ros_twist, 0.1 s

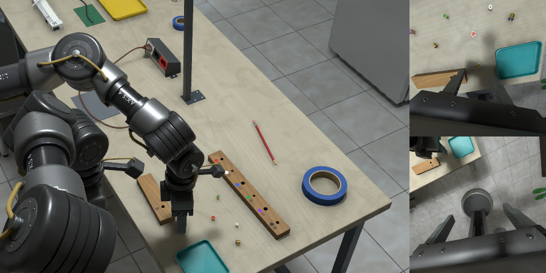R 375 -97 314, 0 0 -100, 0 -100 0, 110. L 590 38 62, -1 0 -100, -26 -97 0, 60. Camera 310 -750 1178, 27 65 -71, 93 -35 4

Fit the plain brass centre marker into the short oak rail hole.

right_twist: {linear: {x: 0.000, y: 0.000, z: 0.000}, angular: {x: 0.00, y: 0.00, z: 0.00}}
right_gripper: {position: 0.110}
left_twist: {linear: {x: 0.007, y: -0.002, z: -0.008}, angular: {x: 0.00, y: 0.00, z: 0.00}}
left_gripper: {position: 0.060}
